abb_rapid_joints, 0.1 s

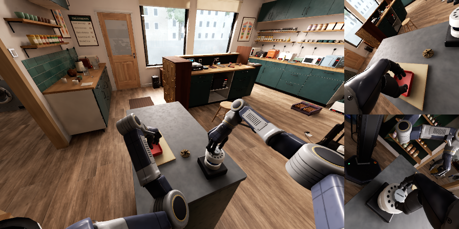R joints 16 87 -85 31 120 -103 -108, 572 -130 1007, 0 0 -100, -60 80 0, 33, tips 14 22 124, 23 71 125, 5 69 125, -10 43 56, -22 41 51. L joints -37 56 58 100 -26 -98 -45, 546 190 1012, 0 0 -100, -97 23 0, 20, tips 15 -29 124, 24 -65 125, 6 -64 126, -10 -40 66, -22 -39 59. Torso joints 607. Base. Camera 123 15 1489, 83 15 -54, 17 -98 0
T_ROB_R: MoveAbsJ [15.7,87.5,-85.3,31.2,119.6,-102.7,-107.5], vmax, fine, tool0;
T_ROB_R: g_MoveTo 32.8;
T_ROB_R: Set_thumb [14.2,22.1,124.5];
T_ROB_R: Set_index [23.4,70.7,125.5];
T_ROB_R: Set_middle [5.5,69.2,125.3];
T_ROB_R: Set_ring [-10.2,43.2,55.9];
T_ROB_R: Set_little [-21.7,41.5,51.3];
T_ROB_L: MoveAbsJ [-36.9,56.0,57.5,99.7,-25.7,-97.9,-45.0], vmax, fine, tool0;
T_ROB_L: g_MoveTo 20.2;
T_ROB_L: Set_thumb [15.0,-29.3,124.2];
T_ROB_L: Set_index [24.2,-64.8,125.4];
T_ROB_L: Set_middle [6.3,-64.2,125.7];
T_ROB_L: Set_ring [-10.0,-40.3,66.0];
T_ROB_L: Set_little [-21.6,-38.5,59.1];
Set_torso [607.1];
Set_base [0.0,0.0,0.0];

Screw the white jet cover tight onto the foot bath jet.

T_ROB_R: MoveAbsJ [12.6,86.7,-85.8,27.2,118.0,-105.8,-114.5], vmax, fine, tool0;
T_ROB_R: g_MoveTo 17.9;
T_ROB_R: Set_thumb [16.9,50.0,116.5];
T_ROB_R: Set_index [21.6,54.8,121.4];
T_ROB_R: Set_middle [6.1,56.6,120.5];
T_ROB_R: Set_ring [-10.3,43.5,55.6];
T_ROB_R: Set_little [-21.3,41.5,51.4];
T_ROB_L: MoveAbsJ [-37.0,56.0,57.5,99.7,-25.8,-97.9,-44.8], vmax, fine, tool0;
T_ROB_L: g_MoveTo 20.5;
T_ROB_L: Set_thumb [15.1,-29.1,124.2];
T_ROB_L: Set_middle [6.3,-64.4,125.1];
T_ROB_L: Set_ring [-10.1,-40.5,66.0];
T_ROB_L: Set_little [-21.3,-38.5,59.1];
Set_base [0.0,0.2,0.0];
